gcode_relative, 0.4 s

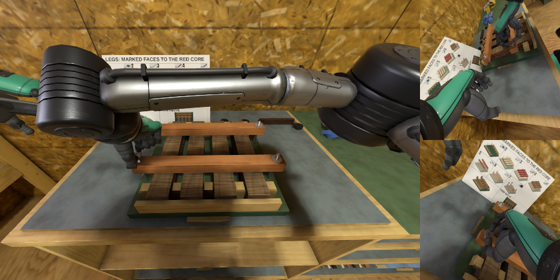R 423 167 503, 2 12 -99, 99 10 3, 7, tips 18 30 106, 18 61 108, 7 44 65, -10 42 57, -22 41 52. L 474 390 558, 0 0 -100, -44 90 0, 55, tips 15 -12 124, 21 -82 126, 4 -81 125, -13 -82 122, -28 -84 109. Base. Head 0 26. Camera 191 0 741, 78 0 -63, 0 -100 0

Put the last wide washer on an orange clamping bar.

T1 G91 G1 X0.4 Y0.2 Z-10.0 A0.0 B0.0 C0.0 S3.5
T2 G91 G1 X0.0 Y0.0 Z0.0 A0.0 B0.0 C0.0 S54.5
